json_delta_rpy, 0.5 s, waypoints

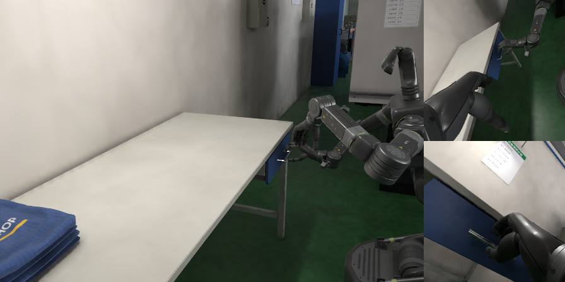R 593 -117 714, 88 0 -47, 47 -1 88, 36, tips 15 21 124, 21 72 125, 4 72 125, -13 73 122, -28 75 109. L 436 262 909, 0 0 -100, -58 82 0, 96, tips 15 12 123, 21 -106 124, 4 -106 126, -12 -107 122, -27 -103 103. Base. Camera 243 1595 1405, 39 -86 -33, -91 -41 -3

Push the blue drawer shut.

{"right": {"position": {"x": -32.9, "y": 0.4, "z": 17.3}, "thumb": {"thumb_x": -0.2, "thumb_y": -0.3, "thumb_z": 0.1}, "index": {"index_x": 0.0, "index_y": 0.1, "index_z": 0.0}, "middle": {"middle_x": 0.0, "middle_y": 0.1, "middle_z": 0.0}, "ring": {"ring_x": 0.1, "ring_y": -0.7, "ring_z": 0.1}, "little": {"little_x": -0.1, "little_y": -0.4, "little_z": -0.2}}, "left": {"position": {"x": -0.1, "y": 0.0, "z": 0.2}, "thumb": {"thumb_x": 0.1, "thumb_y": 0.0, "thumb_z": 0.0}, "index": {"index_x": -0.1, "index_y": -0.6, "index_z": -0.5}, "middle": {"middle_x": 0.1, "middle_y": -0.2, "middle_z": 0.0}, "ring": {"ring_x": 0.1, "ring_y": 0.6, "ring_z": -0.1}, "little": {"little_x": 0.0, "little_y": -0.2, "little_z": -0.1}}}
